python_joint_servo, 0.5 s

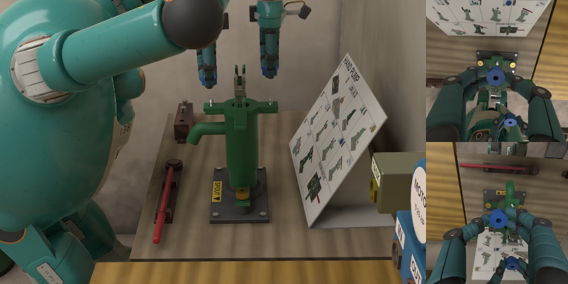R joints 124 56 -67 123 116 -93 -1, 340 -62 312, 1 0 -100, -12 99 0, 24, tips 0 -19 145, 12 21 146, -12 21 146. L joints 128 39 -77 86 -70 95 -13, 468 -17 316, 0 1 -100, 1 -100 -1, 25, tips 0 21 145, 12 -21 147, -12 -21 146. Torso joints 426. Base. Camera 437 -1281 757, -7 90 -44, 100 6 -4
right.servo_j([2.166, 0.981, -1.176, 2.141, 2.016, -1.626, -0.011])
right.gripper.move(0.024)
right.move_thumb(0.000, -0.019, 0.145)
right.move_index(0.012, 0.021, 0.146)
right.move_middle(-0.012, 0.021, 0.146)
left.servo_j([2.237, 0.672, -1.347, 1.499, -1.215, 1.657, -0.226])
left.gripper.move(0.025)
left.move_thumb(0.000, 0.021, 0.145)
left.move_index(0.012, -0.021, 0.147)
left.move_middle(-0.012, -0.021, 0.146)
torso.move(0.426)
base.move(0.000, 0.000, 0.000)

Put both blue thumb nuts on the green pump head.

right.servo_j([2.212, 0.851, -1.203, 2.068, 2.005, -1.604, 0.163])
right.gripper.move(0.009)
right.move_thumb(0.000, -0.009, 0.141)
right.move_index(0.012, 0.013, 0.144)
right.move_middle(-0.012, 0.013, 0.144)
left.servo_j([2.237, 0.674, -1.347, 1.501, -1.215, 1.656, -0.225])
left.gripper.move(0.010)
left.move_thumb(0.000, 0.013, 0.143)
left.move_index(0.012, -0.015, 0.145)
left.move_middle(-0.012, -0.016, 0.145)
